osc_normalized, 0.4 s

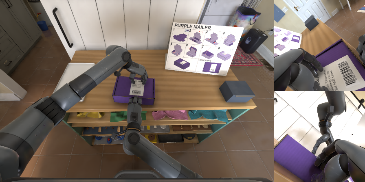R 477 17 886, 80 -8 -60, 59 -6 80, 20, tips 17 29 124, 25 65 125, 6 65 125, -14 65 121. L 603 -8 927, 5 0 -100, -8 100 -1, 35, tips 17 -21 124, 26 -75 125, 6 -70 125, -15 -71 121. Base. Head 0 53. Camera 123 0 1466, 61 0 -79, 0 -100 0

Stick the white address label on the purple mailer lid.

[0.000, 0.000, 0.000, 0.000, 0.000, 0.000, 0.58, 0.000, 0.000, 0.000, 0.000, 0.000, 0.000, 0.000, 0.000, 0.000, 0.000, 0.000, 0.000, -0.183, 0.018, 0.000, 0.000, 0.000, 0.000, 0.61, 0.002, -0.049, -0.010, -0.002, 0.038, -0.014, 0.000, 0.014, -0.001, 0.000, 0.000, 0.000, 0.000, 0.000, 0.000, 0.000, 0.000]
